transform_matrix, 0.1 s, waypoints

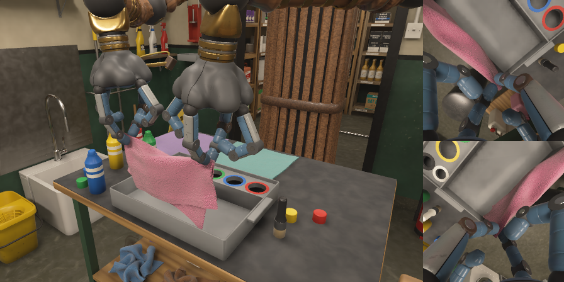R 822 -96 201, -1 12 -99, 100 0 -1, 1, tips 0 1 172, 34 0 132, 1 21 181, -34 0 132. L 835 118 202, -1 -12 -99, -100 1 1, 0, tips 0 16 182, 35 0 132, 0 -3 172, -34 0 132. Base. Camera 1231 398 428, -77 -52 -37, -56 83 0
right matrix: -0.001 1.000 -0.007 0.822 0.993 0.001 0.122 -0.096 0.122 -0.007 -0.993 0.201; gripper: 0.001; thumb: 0.000 0.001 0.172; index: 0.034 0.000 0.132; middle: 0.001 0.021 0.181; ring: -0.034 0.000 0.132
left matrix: -0.006 -1.000 -0.006 0.835 -0.992 0.006 -0.124 0.118 0.124 0.005 -0.992 0.202; gripper: 0.000; thumb: 0.000 0.016 0.182; index: 0.035 0.000 0.132; middle: 0.000 -0.003 0.172; ring: -0.034 0.000 0.132
base: 0.000 0.000 0.000

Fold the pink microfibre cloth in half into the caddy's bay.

right matrix: -0.001 1.000 0.001 0.827 0.993 0.000 0.119 -0.096 0.119 0.001 -0.993 0.195; gripper: 0.000; thumb: 0.000 0.004 0.170; index: 0.033 0.000 0.134; middle: 0.000 0.008 0.175; ring: -0.034 0.000 0.133
left matrix: -0.006 -1.000 0.001 0.839 -0.992 0.006 -0.124 0.118 0.124 -0.002 -0.992 0.196; thumb: 0.000 0.004 0.175; middle: 0.000 0.003 0.169; ring: -0.034 0.000 0.133
